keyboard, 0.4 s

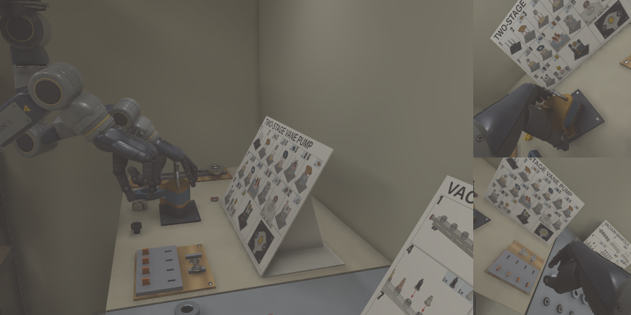R -188 258 678, 0 100 1, 97 0 23, 8, tips 15 31 125, 16 64 127, 6 43 77, -10 41 66, -21 39 60. L -187 364 1030, -1 100 6, -98 0 -20, 96, tips 15 9 124, 21 -102 126, 4 -102 125, -12 -103 122, -28 -100 104. Base. Camera 1308, -1 27 96, 100 2 0

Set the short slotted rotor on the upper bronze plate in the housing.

R> z88 thumb 0 -33 -3 index 5 32 -3 middle 1 57 39 L> x1
